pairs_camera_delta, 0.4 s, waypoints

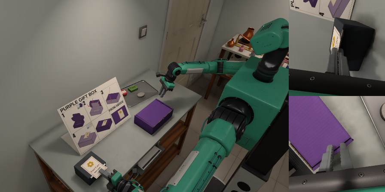R 113 -9 1463, -37 77 51, -36 -63 68, 14. L -212 379 1072, -80 -31 51, 5 81 58, 0. Base. Camera 1082, 9 -75 -65

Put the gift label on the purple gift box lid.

R: position x=-1 y=+0 z=+0 rotation rx=+0.0 ry=+0.0 rz=-0.1 | L: position x=+8 y=-47 z=-42 rotation rx=-5.2 ry=+4.8 rz=-5.7 grip=-1 | base forward=+0 left=+0 turn_left=+0.0
